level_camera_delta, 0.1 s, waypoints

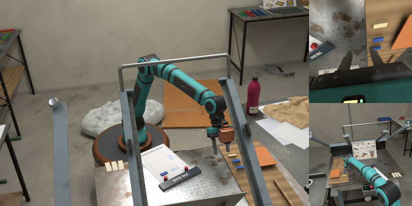R 265 1005 1273, 9 91 -41, 97 0 23, 51. Base. Camera 1090, -3 49 87, 100 6 0

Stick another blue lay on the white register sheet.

R567501513500509500503 B500500500
